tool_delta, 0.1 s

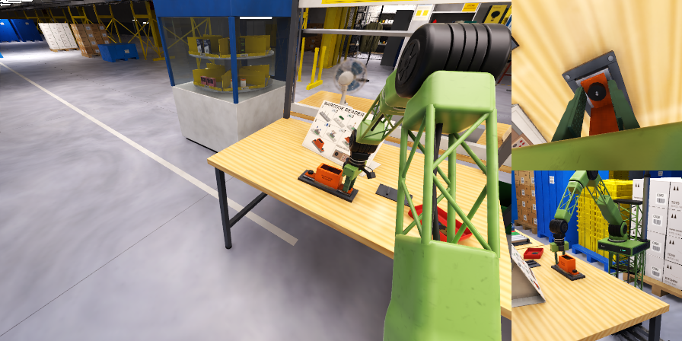R 420 633 748, 0 100 0, -74 0 -67, 37. Base. Camera 666, 0 58 82, 100 0 0

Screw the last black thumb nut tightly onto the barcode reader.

R500500494500500500500 B500500500
